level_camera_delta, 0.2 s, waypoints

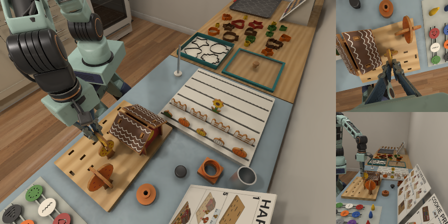R -221 451 261, 0 100 0, -56 0 -83, 7. Base. Camera 609, 0 79 61, 100 0 0

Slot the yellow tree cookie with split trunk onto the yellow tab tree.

R499518500500500500501 B500500500
